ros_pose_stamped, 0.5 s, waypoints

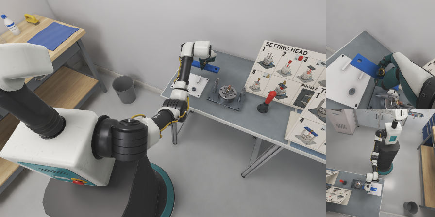R 634 -401 164, 0 0 -100, 94 -34 0, 33, tips 15 23 124, 24 70 125, 7 70 125, -10 43 56, -22 41 51. Base. Camera -174 -346 928, 53 15 -83, 15 -99 -8
pose: {position: {x: 0.6343, y: -0.4008, z: 0.1635}, orientation: {x: 0.820, y: 0.573, z: 0.000, w: 0.001}}
gripper: {position: 0.0326}
thumb: {thumb_x: 0.0149, thumb_y: 0.0225, thumb_z: 0.1240}
index: {index_x: 0.0240, index_y: 0.0701, index_z: 0.1255}
middle: {middle_x: 0.0066, middle_y: 0.0701, middle_z: 0.1253}
ring: {ring_x: -0.0099, ring_y: 0.0431, ring_z: 0.0556}
little: {little_x: -0.0218, little_y: 0.0415, little_z: 0.0508}
base: {forward: 0.0000, left: 0.0000, turn_left: 0.000}

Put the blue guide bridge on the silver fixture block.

pose: {position: {x: 0.5522, y: -0.5279, z: 0.1731}, orientation: {x: 0.819, y: 0.573, z: -0.001, w: -0.001}}
gripper: {position: 0.0182}
thumb: {thumb_x: 0.0171, thumb_y: 0.0435, thumb_z: 0.1190}
index: {index_x: 0.0227, index_y: 0.0595, index_z: 0.1225}
middle: {middle_x: 0.0055, middle_y: 0.0596, middle_z: 0.1222}
ring: {ring_x: -0.0100, ring_y: 0.0434, ring_z: 0.0555}
little: {little_x: -0.0212, little_y: 0.0410, little_z: 0.0511}
